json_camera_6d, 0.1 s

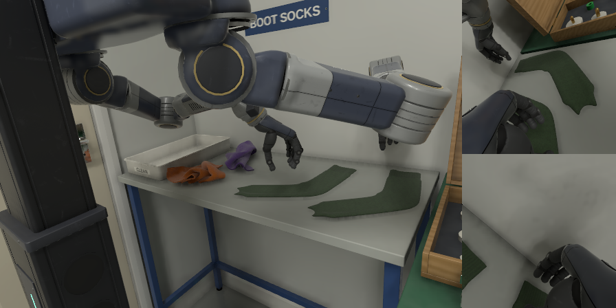R 444 -33 883, 11 95 28, 57 -29 77, 40, tips 14 20 125, 21 74 126, 4 74 125, -12 75 122, -28 77 109. L 137 28 804, 10 95 29, -99 13 -10, 40, tips 15 -19 125, 21 -74 126, 4 -74 125, -12 -75 122, -27 -77 109. Base. Camera 384, -11 -95 -29
{"right": {"position": [0.444, -0.033, 0.883], "rotation": [-0.818, -0.079, 0.570, 0.565, -0.293, 0.771], "gripper": 0.040, "thumb": [0.014, 0.020, 0.125], "index": [0.021, 0.074, 0.126], "middle": [0.004, 0.074, 0.125], "ring": [-0.012, 0.075, 0.122], "little": [-0.028, 0.077, 0.109]}, "left": {"position": [0.137, 0.028, 0.804], "rotation": [0.135, 0.276, -0.952, -0.986, 0.132, -0.102], "gripper": 0.040, "thumb": [0.015, -0.019, 0.125], "index": [0.021, -0.074, 0.126], "middle": [0.004, -0.074, 0.125], "ring": [-0.012, -0.075, 0.122], "little": [-0.027, -0.077, 0.109]}, "base": [0.000, 0.000, 0.000]}

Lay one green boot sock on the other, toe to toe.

{"right": {"position": [0.474, -0.013, 0.878], "rotation": [-0.823, -0.074, 0.564, 0.557, -0.300, 0.774], "gripper": 0.040, "thumb": [0.015, 0.019, 0.125], "index": [0.021, 0.074, 0.126], "middle": [0.004, 0.074, 0.125], "ring": [-0.012, 0.075, 0.122], "little": [-0.027, 0.077, 0.109]}, "left": {"position": [0.186, 0.051, 0.779], "rotation": [0.083, 0.279, -0.957, -0.991, 0.127, -0.049], "gripper": 0.040, "thumb": [0.015, -0.020, 0.125], "index": [0.021, -0.074, 0.125], "middle": [0.004, -0.074, 0.125], "ring": [-0.012, -0.075, 0.122], "little": [-0.027, -0.077, 0.109]}, "base": [0.000, 0.000, 0.000]}
